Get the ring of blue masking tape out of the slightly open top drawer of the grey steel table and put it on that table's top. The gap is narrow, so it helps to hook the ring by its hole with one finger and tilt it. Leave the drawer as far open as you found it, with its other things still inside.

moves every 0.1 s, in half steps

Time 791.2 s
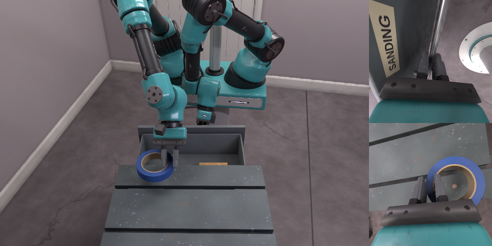C540 R487688424497573432400500505020 L511738513478586454501547588012

R501508389 L498502421
R503512396 L499502416
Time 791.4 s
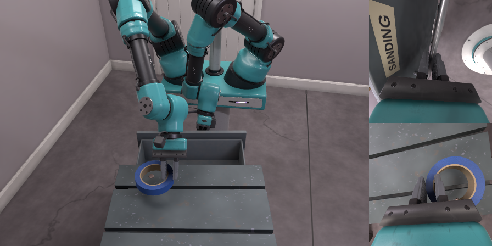C540 R487689412497574432400500505020 L510738505478586454502547588012

R501526413 L498500414
R500538433 L499500416
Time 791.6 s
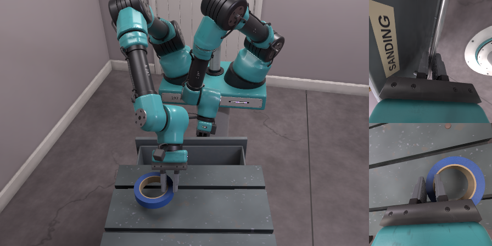C540 R487692404497573432400500505020 L510738496479586455501547588012

R498544456 L498500426
R498542475 L499500441
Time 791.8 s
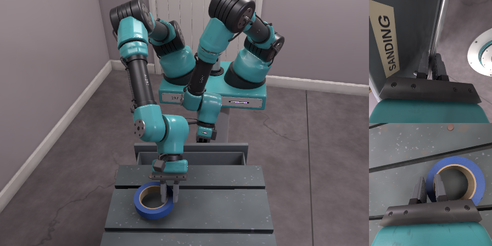C540 R487697400497573432400500505020 L510738489479586454501547588012

R498532487 L497500460
R501520493 L498500475
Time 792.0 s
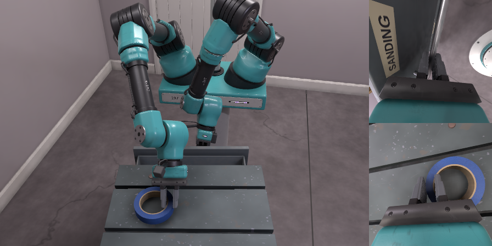C540 R487699399497573432400500505020 L510738486479586454501547588012

R500508497 L499500489
hold
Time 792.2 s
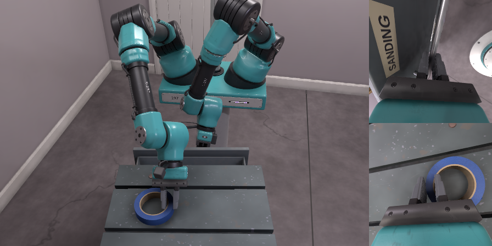C540 R487700399497573432400500505020 L510738484479586454501547588012

L498500499
hold
R500504500500500500521 L498500499500502500515
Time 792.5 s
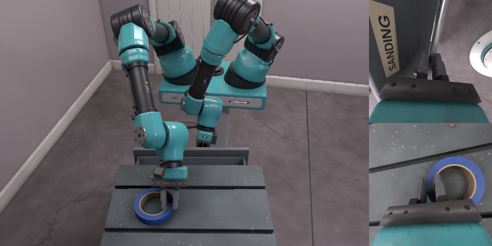C540 R487700399497573432400500505020 L510738484479586454501547588012

hold
R500502500
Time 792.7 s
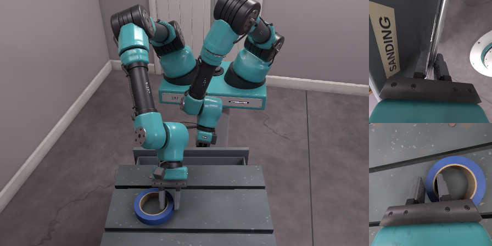C540 R487701399497573432400500505033 L510738484479586454502547588024

hold
R500498500 L502498501
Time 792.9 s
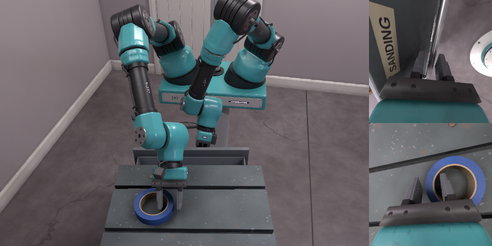C540 R487701399497573432400500505041 L510738484479586454502547588027

R500486503 L503490505
R500472506 L507476514
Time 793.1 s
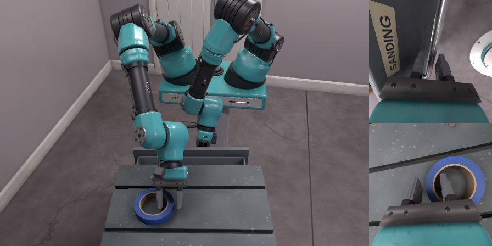C540 R487700399497573432400500505041 L510737484478586454502547588027

R501448514 L516458527
R500432527 L525444538
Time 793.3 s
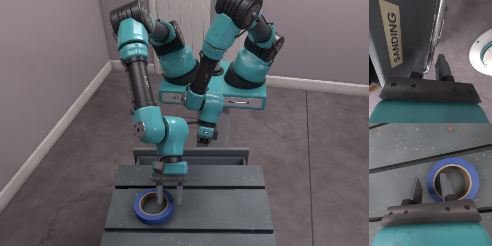C540 R487694400497573432400500505041 L512733487478586454502547588027

R502426544 L534440549
R501434557500500500540 L539444555500500500540
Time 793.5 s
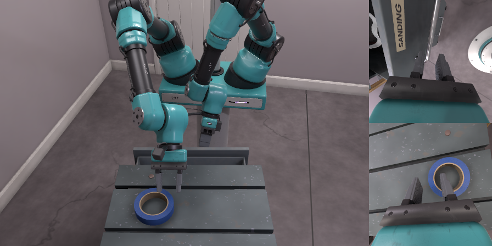C540 R487688403497573432400500505041 L514728491478586454502547588027

R502444555 L537454551
R502458547 L531464540
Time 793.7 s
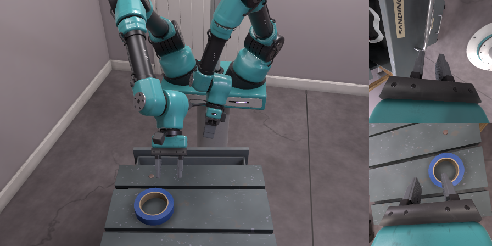C540 R487680411497573431400500505051 L520721498478586454502547588027

R502472534 L520476528
R501482520 L513486519
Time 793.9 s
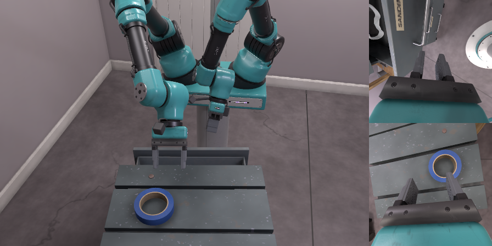C540 R488676415497573431400500505069 L522718501478586454502547588027

R501492508 L506494508
hold
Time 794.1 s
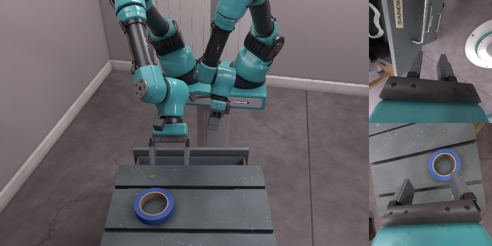C540 R488675416497573431400500505081 L523717503478586454502547588039

hold
R500502500
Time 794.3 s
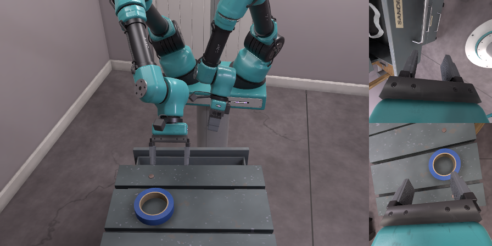C540 R488675416497573431400500505081 L523717503478586454502547588057

hold
hold
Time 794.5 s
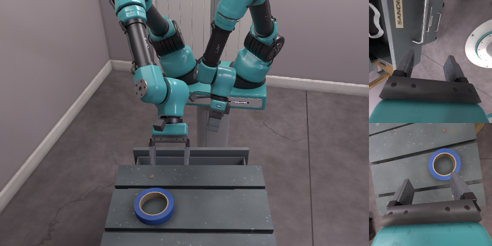C540 R488675416497573432400500505081 L523717503478586454502547588067

hold
hold
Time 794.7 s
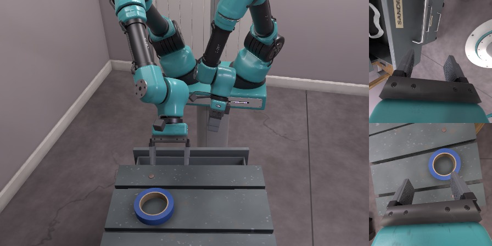C540 R488675416497573432400500505081 L523717503478586454502547588067

hold
hold
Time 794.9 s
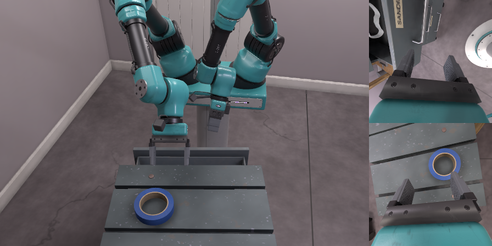C540 R488675416497573432400500505081 L523717502478586454502547588067

hold
hold
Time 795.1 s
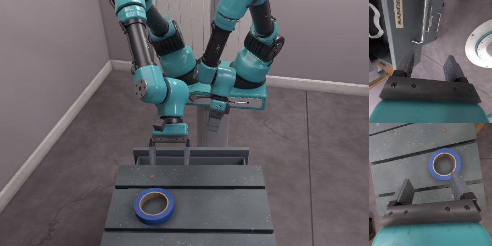C540 R488675416497573432400500505081 L523717502478586454502547588067

done
